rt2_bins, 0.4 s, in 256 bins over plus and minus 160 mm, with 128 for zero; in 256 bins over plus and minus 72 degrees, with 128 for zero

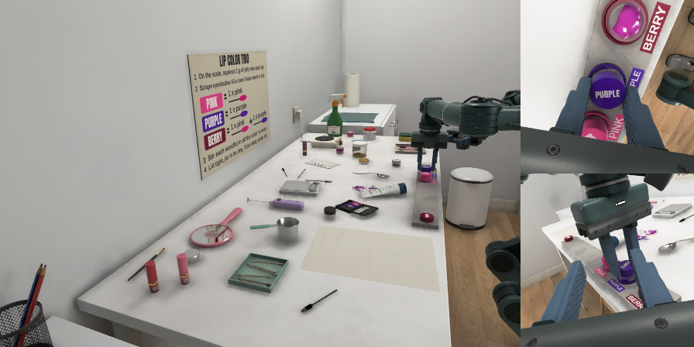R 389 -85 114, 48 88 -1, 88 -48 -2, 46. L 461 15 45, 0 0 -100, -100 -4 0, 33. Base. Camera 467 1334 458, 41 -85 -32, -91 -42 -5

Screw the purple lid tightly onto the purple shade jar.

0 128 128 128 128 128 128 149 128 128 122 128 128 128 255 128 128 128
